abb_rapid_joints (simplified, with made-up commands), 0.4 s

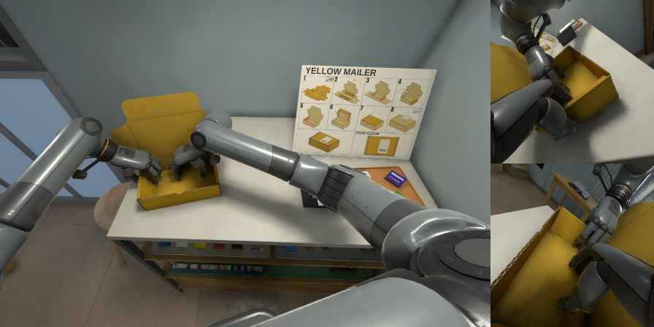R joints 44 25 -47 83 66 -62 -29, 588 26 18, 0 1 -100, 24 97 1, 63, tips 16 6 123, 27 86 125, 6 85 124, -16 86 121. L joints 43 39 -35 76 90 -80 -67, 598 162 29, 0 -1 -100, 7 100 -1, 20, tips 17 -32 122, 25 -68 124, 6 -69 124, -14 -68 121. Torso joints 692. Base. Head -17 50. Camera 118 -24 593, 62 -19 -76, -29 -96 0
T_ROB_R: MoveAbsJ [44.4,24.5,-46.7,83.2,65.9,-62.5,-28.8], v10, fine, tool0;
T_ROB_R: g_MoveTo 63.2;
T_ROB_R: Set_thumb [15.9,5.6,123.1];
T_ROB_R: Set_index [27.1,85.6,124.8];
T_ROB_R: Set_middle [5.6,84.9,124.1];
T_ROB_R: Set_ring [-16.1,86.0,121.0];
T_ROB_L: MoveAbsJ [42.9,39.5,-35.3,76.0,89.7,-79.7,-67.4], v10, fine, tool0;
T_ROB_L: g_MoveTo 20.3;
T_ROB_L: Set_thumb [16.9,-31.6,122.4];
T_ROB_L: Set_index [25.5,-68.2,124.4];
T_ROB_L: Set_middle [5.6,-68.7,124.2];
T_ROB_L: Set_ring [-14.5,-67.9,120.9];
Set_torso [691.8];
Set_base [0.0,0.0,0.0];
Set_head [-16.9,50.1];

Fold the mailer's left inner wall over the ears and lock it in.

T_ROB_R: MoveAbsJ [43.8,24.6,-46.6,82.9,66.5,-62.3,-29.7], v20, fine, tool0;
T_ROB_R: g_MoveTo 62.9;
T_ROB_R: Set_thumb [16.8,6.3,123.8];
T_ROB_R: Set_index [27.1,86.7,124.5];
T_ROB_R: Set_middle [5.6,87.9,124.9];
T_ROB_R: Set_ring [-16.1,88.0,121.0];
T_ROB_L: MoveAbsJ [43.4,39.0,-35.5,74.6,89.5,-79.8,-68.0], v20, fine, tool0;
T_ROB_L: g_MoveTo 5.3;
T_ROB_L: Set_thumb [16.9,-32.8,122.5];
T_ROB_L: Set_index [25.5,-67.1,124.4];
T_ROB_L: Set_middle [5.6,-67.6,124.2];
T_ROB_L: Set_ring [-14.4,-66.8,120.9];
Set_torso [690.6];
Set_head [-16.8,50.0];
